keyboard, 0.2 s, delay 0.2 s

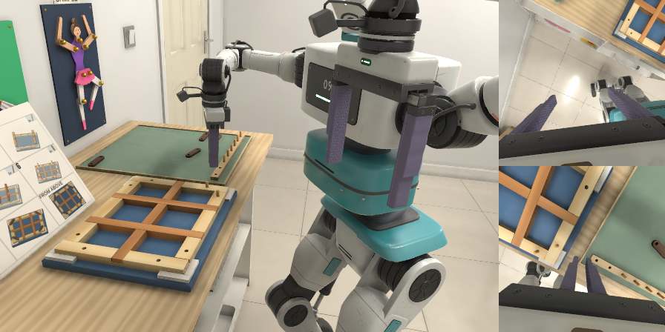R -89 452 1027, -1 100 0, -16 0 99, 19. L 163 224 480, 0 100 0, -38 0 92, 128. Base. Camera 537, 1 41 91, 100 -3 0

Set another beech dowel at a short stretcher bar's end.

R> d6 w41 q5
